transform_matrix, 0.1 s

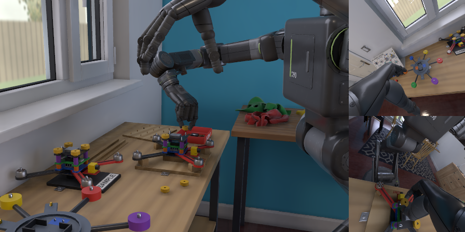R 374 -191 882, 0 0 -100, -71 70 0, 9, tips 15 31 124, 15 64 125, 7 45 63, -10 43 56, -22 42 51. L 449 386 1136, 0 0 -100, -100 0 0, 96, tips 15 12 123, 21 -106 124, 4 -106 125, -13 -107 122, -28 -104 102. Camera 509 978 1194, -8 -97 -23, -100 8 2
right matrix: -0.702 -0.712 0.000 0.374 -0.712 0.702 -0.004 -0.191 0.003 -0.003 -1.000 0.882; gripper: 0.009; thumb: 0.015 0.031 0.124; index: 0.015 0.064 0.125; middle: 0.007 0.045 0.063; ring: -0.010 0.043 0.056; little: -0.022 0.042 0.051
left matrix: 0.001 -1.000 -0.002 0.449 -1.000 -0.001 0.000 0.386 0.000 0.002 -1.000 1.136; gripper: 0.096; thumb: 0.015 0.012 0.123; index: 0.021 -0.106 0.124; middle: 0.004 -0.106 0.125; ring: -0.013 -0.107 0.122; little: -0.028 -0.104 0.102

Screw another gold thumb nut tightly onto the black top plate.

right matrix: -0.702 -0.712 0.000 0.373 -0.712 0.702 -0.004 -0.192 0.002 -0.003 -1.000 0.879; gripper: 0.000; thumb: 0.016 0.044 0.120; index: 0.017 0.050 0.121; little: -0.021 0.041 0.051
left matrix: 0.001 -1.000 -0.001 0.449 -1.000 -0.001 0.000 0.386 0.000 0.001 -1.000 1.136
